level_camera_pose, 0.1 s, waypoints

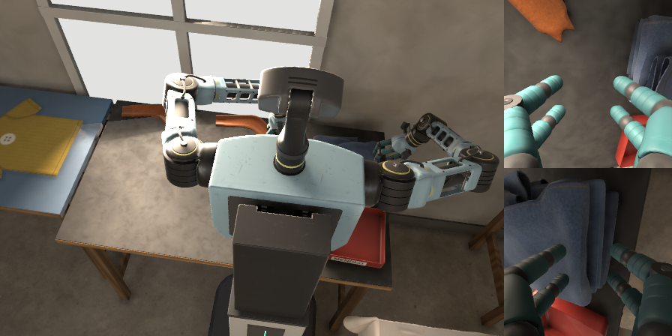R 495 1204 891, -45 89 6, 88 45 -11, 44, tips 19 -30 131, 19 31 131, -19 30 132, -19 -30 131. L 144 1147 933, 21 98 -3, 97 -21 -12, 52, tips 19 34 131, 19 -34 131, -19 -34 131, -19 34 131. Base. Camera 2048, 2 82 57, 100 -2 0
R624801473455589506588545489044t500500500i500500500m500500500r500500500 L536787483521598497597479488052t500500500i500500500m500500500r500500500 B500500500

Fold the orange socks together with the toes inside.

R629800472456589506589545488044t500499500i500501500
